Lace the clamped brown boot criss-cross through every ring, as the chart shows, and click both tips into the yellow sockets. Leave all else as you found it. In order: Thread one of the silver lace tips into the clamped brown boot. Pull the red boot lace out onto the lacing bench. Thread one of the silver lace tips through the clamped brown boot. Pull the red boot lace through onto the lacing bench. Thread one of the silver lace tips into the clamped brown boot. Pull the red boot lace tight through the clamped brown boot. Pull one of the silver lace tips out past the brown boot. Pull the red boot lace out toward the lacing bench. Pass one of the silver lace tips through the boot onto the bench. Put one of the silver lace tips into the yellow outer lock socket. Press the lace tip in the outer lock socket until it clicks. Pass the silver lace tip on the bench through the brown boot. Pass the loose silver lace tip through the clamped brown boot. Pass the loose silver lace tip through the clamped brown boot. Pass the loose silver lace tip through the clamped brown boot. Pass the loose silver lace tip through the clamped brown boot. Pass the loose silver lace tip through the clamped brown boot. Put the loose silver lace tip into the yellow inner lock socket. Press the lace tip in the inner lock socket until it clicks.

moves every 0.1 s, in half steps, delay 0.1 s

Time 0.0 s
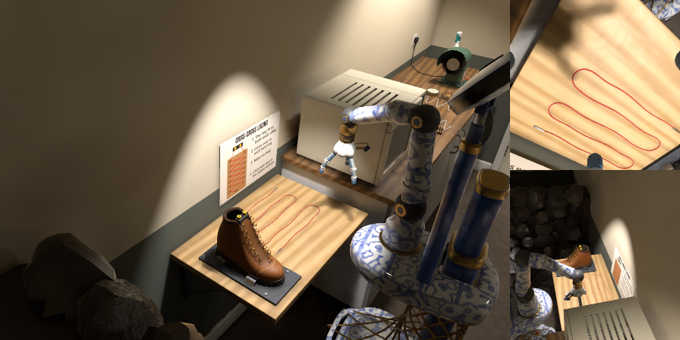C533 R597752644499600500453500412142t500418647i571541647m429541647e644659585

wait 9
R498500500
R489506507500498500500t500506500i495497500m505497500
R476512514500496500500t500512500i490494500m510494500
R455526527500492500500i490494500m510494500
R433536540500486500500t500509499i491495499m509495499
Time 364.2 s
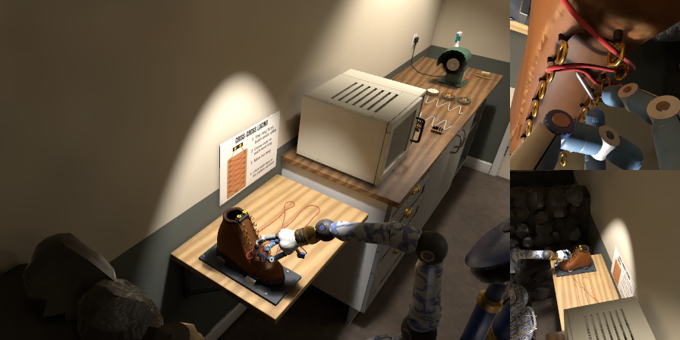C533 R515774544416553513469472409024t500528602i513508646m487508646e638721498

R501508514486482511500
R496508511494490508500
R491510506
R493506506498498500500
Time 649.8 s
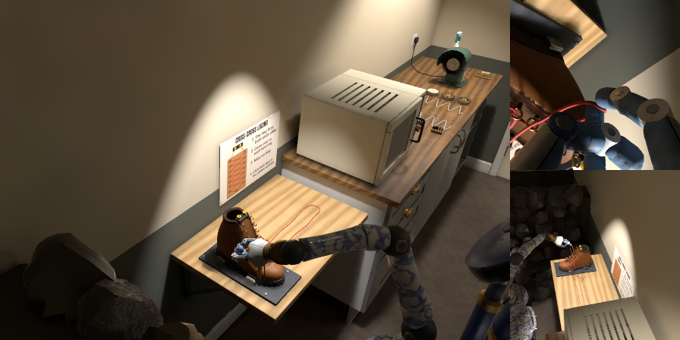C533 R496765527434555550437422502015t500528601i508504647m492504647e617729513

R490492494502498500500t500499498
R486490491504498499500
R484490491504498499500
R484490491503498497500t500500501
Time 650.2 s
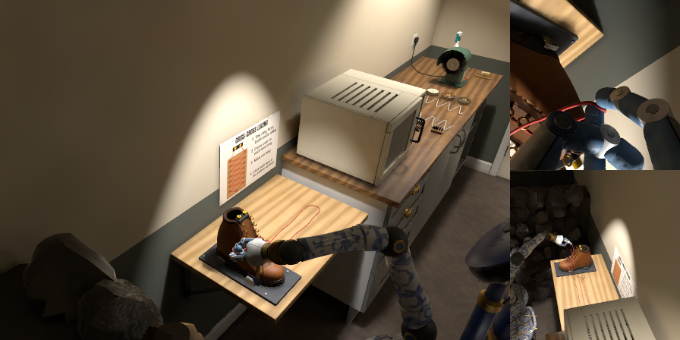C533 R494763526434555551437423500015t500527599i508504647m492504647e615730513

R486490491503496497500
R483490490503496497500t500501502
R484488491504498499500t500501502
R483488490504498499500
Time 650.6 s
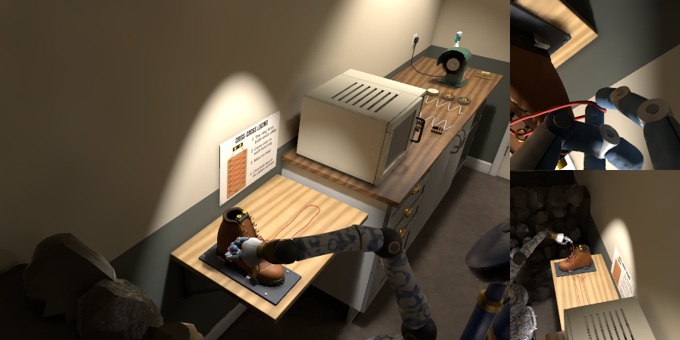C533 R490761524434555551435424497015t500528600i508504647m492504647e611732513

R486488491503498497500t500500498
R483488490505496497500t500499498
R483488490t500499498
R485490489504498499500
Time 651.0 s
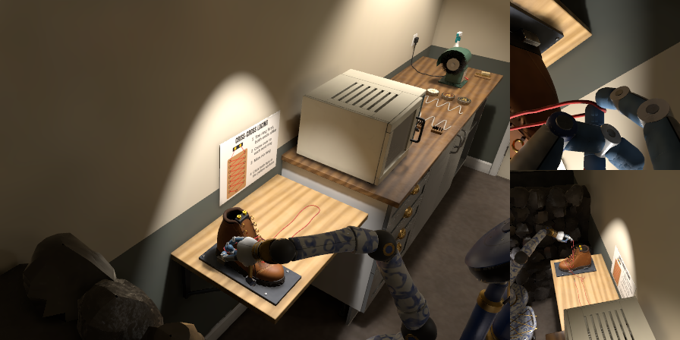C533 R487758522433555551434425493015t500528599i508504647m492504647e607734513

R485490489505496497500
R486488491505496497500
R484488491503498497500t500500501
R486488491504498499500t500501502
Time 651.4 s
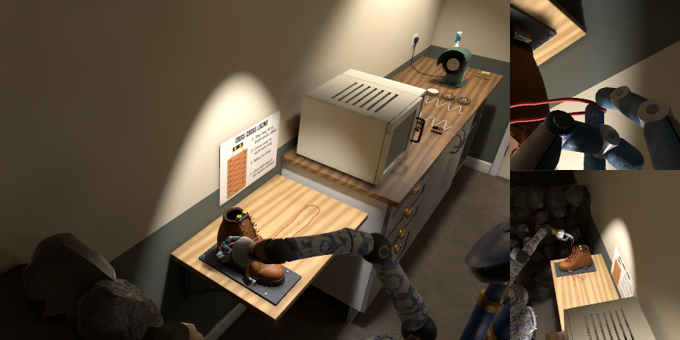C533 R484756520434555551432427490015t500527599i508504647m492504647e603736511

R488492491504498499500
R493496496
Rt500500498
Rt500499498
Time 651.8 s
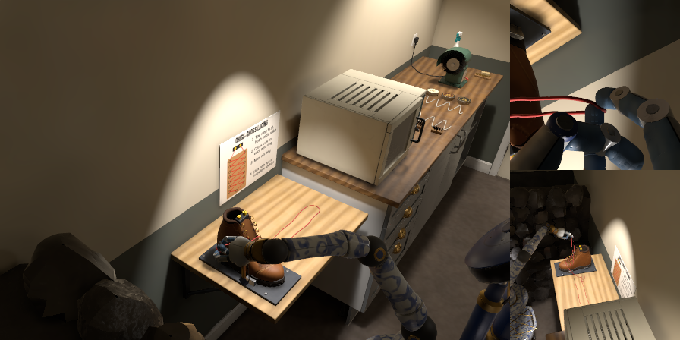C533 R481755519433554551432428488015t500528601i508504647m492504647e599738510

Rt500499498
hold
hold
R500498498503502497500t500500501
R500498498505508495500
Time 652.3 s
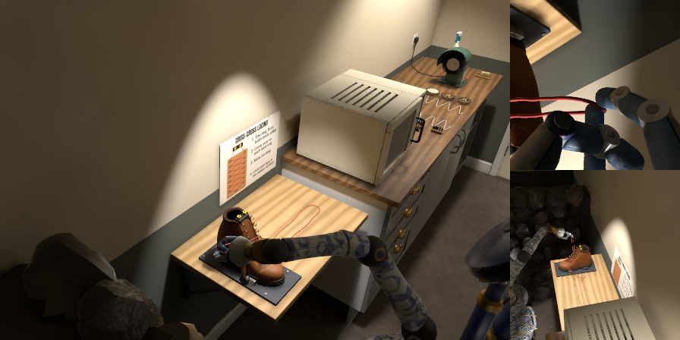C533 R482755519433554552432428488015t500527598i508504647m492504647e599738510

R497500497509514494500t500501502
R497500497515518492500t500501502
R497500495517518492500
R499500494517520492500t500499498
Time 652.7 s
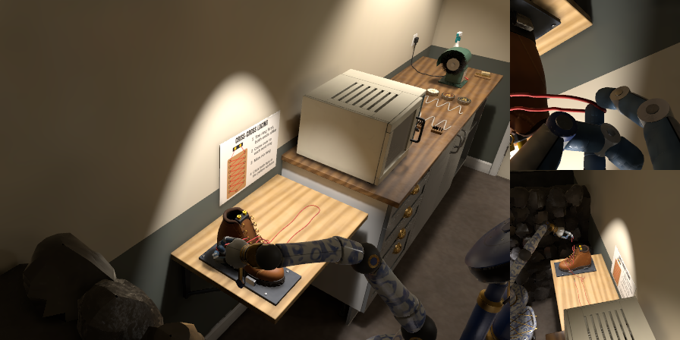C533 R481755518442553562427432489015t500528601i508504647m492504647e594741505

R499500496517520492500t500499498
R497502495517520494500t500499498
R498500499513516495500
R500500498509510496500
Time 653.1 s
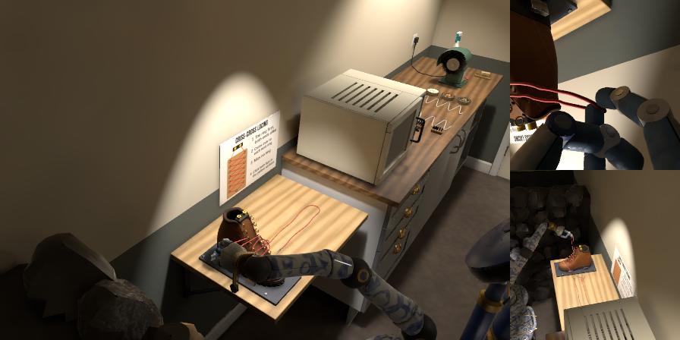C533 R481755518453548574423437492015t500527599i508504647m492504647e585747496

R502500500506506499500
Rt500501501
R500500500t500501502
Rt500501502
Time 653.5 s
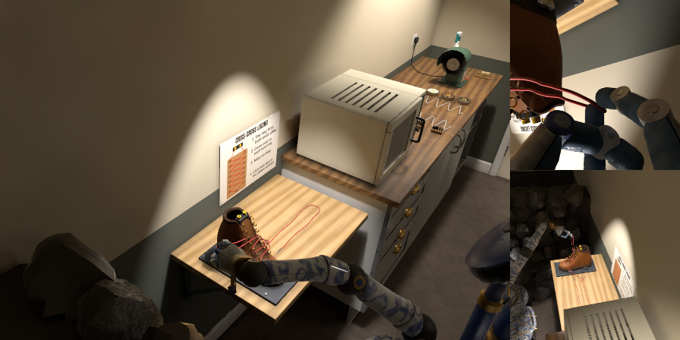C533 R481755518457546578422438493015t500528599i508504647m492504647e582751492

hold
R498500499t500499498
R497498497
R497498495
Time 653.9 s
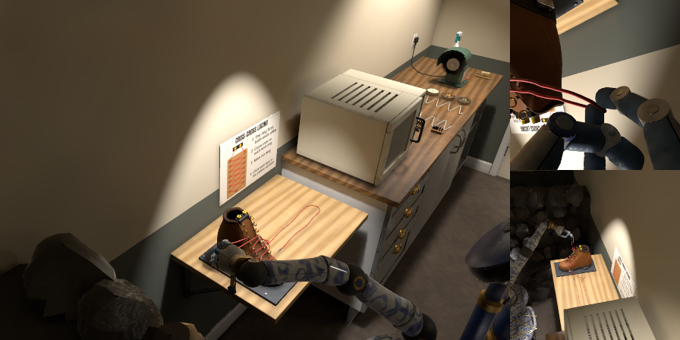C533 R481755518457546578422438493015t500528600i508504647m492504647e582751492

R497498495
R497498497
R497498497t500500501
R497498495
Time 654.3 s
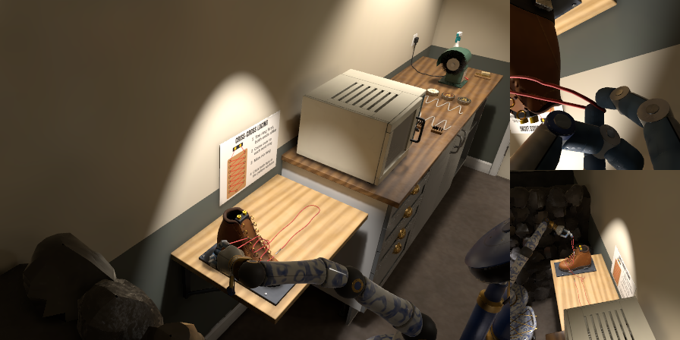C533 R480754517457546578422438493015t500527598i508504647m492504647e581752490

R495498495t500501502
R495498495t500501502
hold
R499498496t500500498
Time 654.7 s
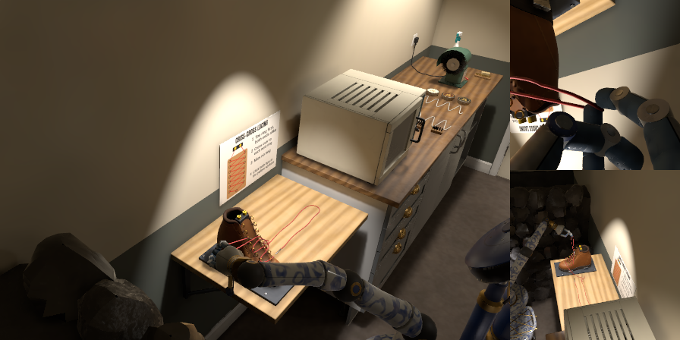C533 R479754516457546578422438493015t500528601i508505647m491503647e580754488

R500498498t500499498
Rt500499498
hold
hold
Rt500500501
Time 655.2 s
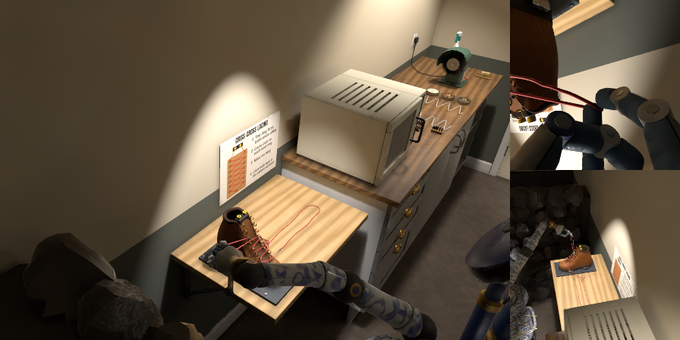C533 R479754516457546578422438493015t500527599i508505647m491502647e579754488

hold
Rt500501502
Rt500501502
hold
Rt500500498
R500500500t500499498
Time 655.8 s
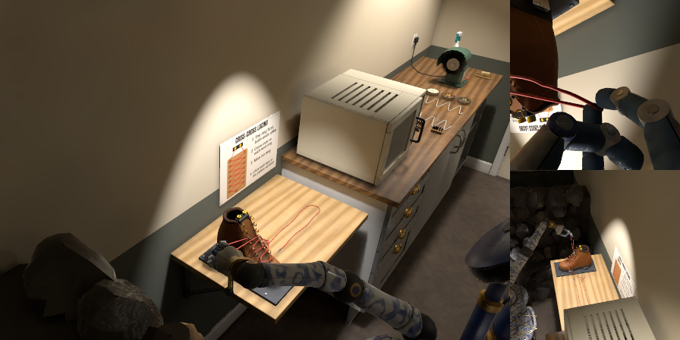C533 R479754516457546578422438493015t500528601i508505647m491502647e579754488

R502500501t500499498
R503502503
R504504501
R504510499
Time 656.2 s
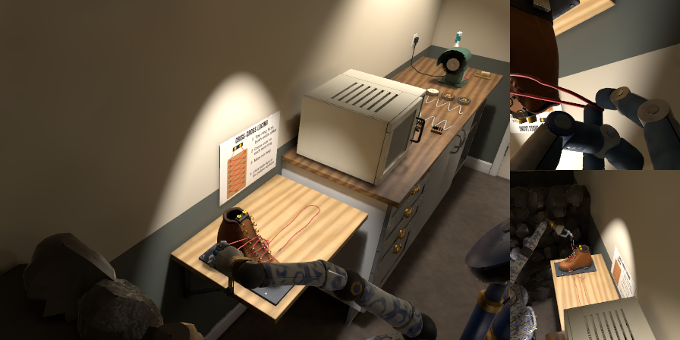C533 R480754516457546578422438493014t500527599i508505647m492503647e580753489

R503514497t500500501
R501516498t500501502i499499500
R501516496
R501516496
